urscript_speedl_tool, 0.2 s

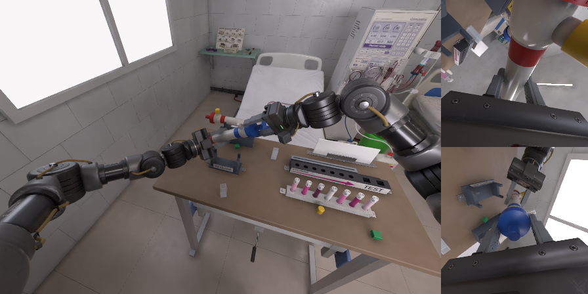R 109 335 474, -69 58 44, -66 -75 -5, 55. L 20 413 534, 87 -3 49, -32 -79 52, 37. Base. Camera 579, 0 66 75, 100 0 0

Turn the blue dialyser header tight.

speedl(in_tool([0.000, -0.003, -0.003, 0.00, -0.01, 0.02]), a=5) # right
rq_move(104) # right
speedl(in_tool([0.000, 0.000, 0.000, 0.00, 0.00, 0.00]), a=5) # left
rq_move(253) # left
set_base([0.000, 0.000, 0.00])
